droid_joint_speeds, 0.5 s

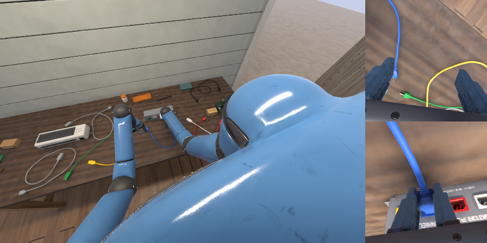R joints 10 20 65 -7 -60 17, 637 -334 45, 40 -18 -90, 42 91 0, 25. L joints -32 32 83 0 -115 32, 528 -64 228, 0 0 -100, 0 100 0, 94. Torso joints 792. Camera 84 -46 887, 43 -37 -83, -65 -76 0

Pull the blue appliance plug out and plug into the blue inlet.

[0.01, 0.05, -0.07, 0.00, 0.02, -0.01, 1.00, 0.00, 0.00, -0.01, 0.00, 0.00, 0.00, 0.00, 0.000]
